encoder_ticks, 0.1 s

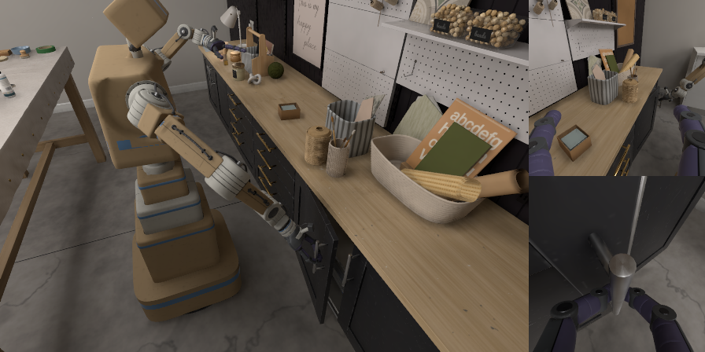R joints 58 54 -112 73 -7 -45 -132, 456 -557 569, 54 -46 -70, -65 -76 -1, 0, tips 0 -6 146, 0 4 146. L joints 30 66 11 103 -64 35 157, 439 313 1045, 47 -87 -18, -88 -48 2, 126, tips 0 75 146, 0 -74 147. Torso joints 370. Camera 76 -1112 1428, 26 75 -60, 94 -35 -3
2709,2658,776,2881,1973,1540,546,0,0,-6,146,0,4,146,2391,2797,2168,3224,1314,2449,3839,126,0,75,146,0,-74,147,370

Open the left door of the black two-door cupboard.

2685,2700,805,2999,1923,1449,608,0,0,10,137,0,-20,132,2392,2798,2166,3224,1314,2448,3839,126,0,75,146,0,-74,147,370
